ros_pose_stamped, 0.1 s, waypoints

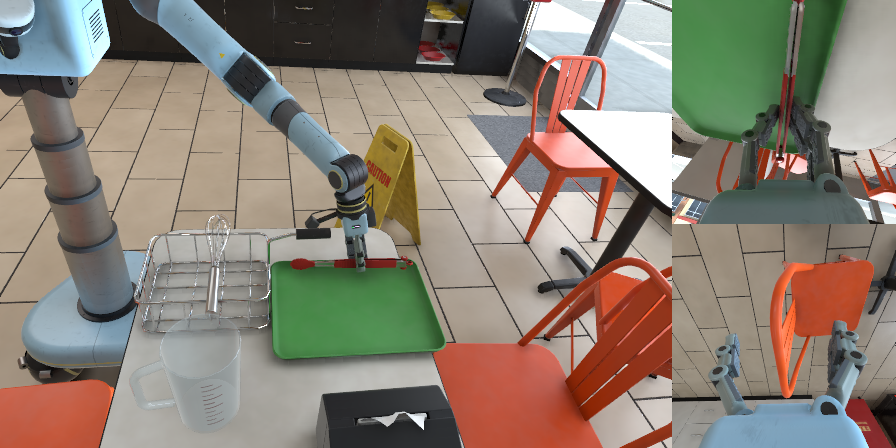R 515 -241 898, 0 0 -100, 0 100 0, 104. L 404 745 784, 19 20 -96, -98 1 -19, 13. Camera 1159 527 1509, -77 16 -62, 13 99 9
right_pose: {position: {x: 0.5153, y: -0.2407, z: 0.8979}, orientation: {x: 0.000, y: -1.000, z: 0.000, w: 0.000}}
right_gripper: {position: 0.1040}
left_pose: {position: {x: 0.4044, y: 0.7449, z: 0.7840}, orientation: {x: -0.702, y: 0.698, z: 0.002, w: 0.139}}
left_gripper: {position: 0.0125}

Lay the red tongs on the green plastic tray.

right_pose: {position: {x: 0.5151, y: -0.2413, z: 0.8986}, orientation: {x: 0.000, y: -1.000, z: 0.000, w: 0.000}}
left_pose: {position: {x: 0.4044, y: 0.7449, z: 0.7720}, orientation: {x: -0.702, y: 0.699, z: 0.002, w: 0.138}}
left_gripper: {position: 0.0067}
